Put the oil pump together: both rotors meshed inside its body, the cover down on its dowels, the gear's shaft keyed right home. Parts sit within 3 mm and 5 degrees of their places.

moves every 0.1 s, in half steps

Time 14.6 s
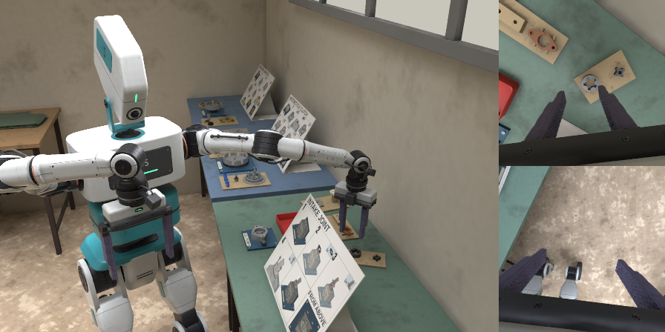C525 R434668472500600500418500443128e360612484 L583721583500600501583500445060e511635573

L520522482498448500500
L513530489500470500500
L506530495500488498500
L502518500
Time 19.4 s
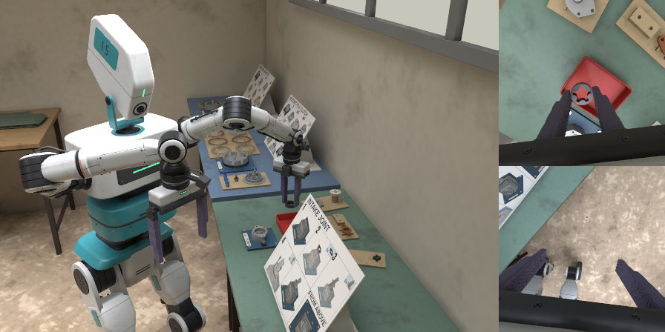C525 R454668490500600500432500427128e380612485 L535719633500600500583500444040e488613589

R498502496
hold
hold
hold
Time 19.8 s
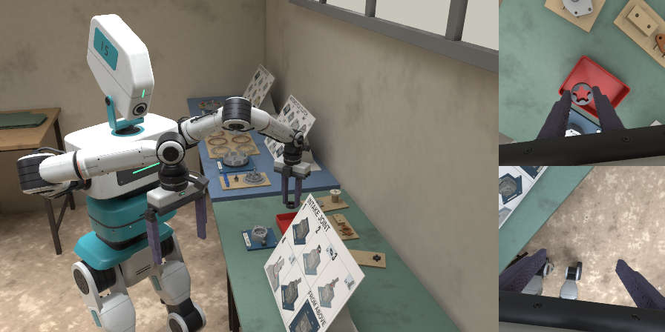C525 R454668489500600500431500427128e380613485 L535719632500600500582500443040e488613588

hold
hold
B499500492
B498500476
R498500498 L500498498 B498500461
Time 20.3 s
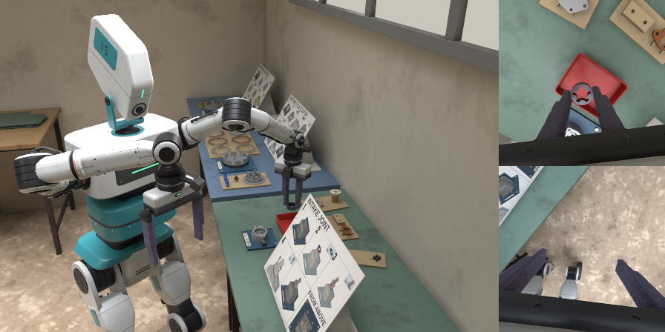C525 R450668488500600500429500429128e376613486 L536719628500600500581500441040e487613585

L500498496 B498500456
R498500498 B498500463
B498500480
L500500504
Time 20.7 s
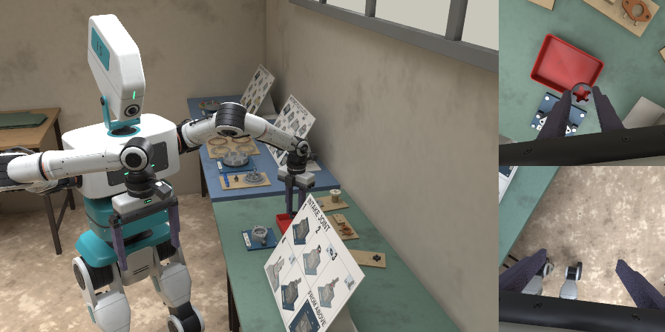C525 R437668482501600500422500437128e362613488 L537718613500600501574500433040e484613575

R504500504
hold
hold
R498500498
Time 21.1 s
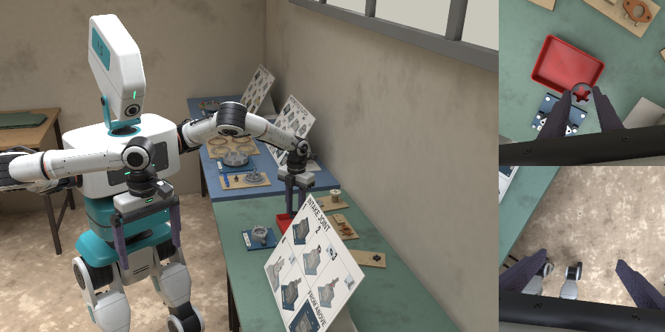C525 R437668482500600500422500437128e363613488 L537719613500600500574500433040e484613576

hold
hold
hold
Le503490508
Le504478518
